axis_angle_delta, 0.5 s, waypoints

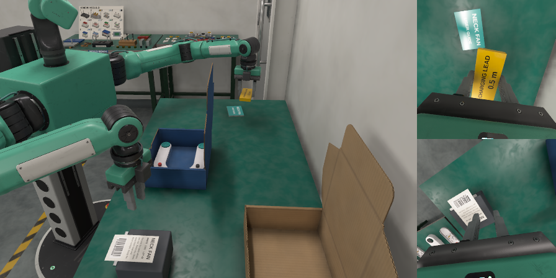R 529 -299 173, 0 0 -100, 3 100 0, 28. L 593 497 137, 1 0 -100, 99 13 1, 49. Base. Camera 898 -743 687, -31 79 -53, 93 36 -1

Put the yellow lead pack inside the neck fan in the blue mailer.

right position: 0.0 0.0 0.0
left position: -15.6 -11.9 0.6; rotation: -0.14 0.07 0.99 3.7; gripper: 4.5
base: 0.0 0.0 0.0
